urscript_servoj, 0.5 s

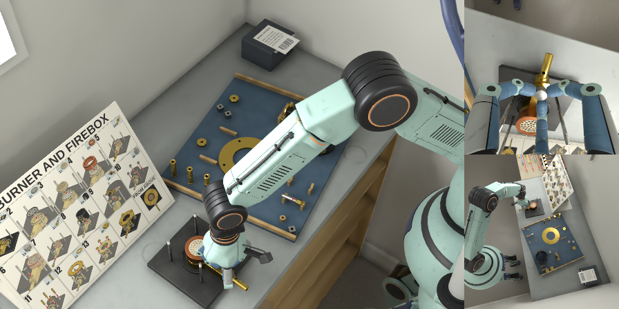R joints -50 42 92 -6 42 -20, 347 422 52, 0 0 -100, 27 96 0, 19, tips 0 -19 132, 14 8 132, -15 9 132. Torso joints 308. Base. Camera -48 901 1229, 39 -49 -78, -79 -61 0
servoj([-0.8677, 0.7297, 1.6097, -0.1062, 0.7412, -0.3539])
rq_move(220)
set_thumb([0.000, -0.019, 0.132])
set_index([0.014, 0.008, 0.132])
set_middle([-0.015, 0.009, 0.132])
set_torso([0.308])
set_base([0.000, 0.000, 0.0000])

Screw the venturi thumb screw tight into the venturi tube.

servoj([-0.8673, 0.7301, 1.6089, -0.1041, 0.7416, -0.7383])
rq_move(252)
set_thumb([0.000, -0.014, 0.131])
set_index([0.010, 0.005, 0.130])
set_middle([-0.010, 0.006, 0.130])
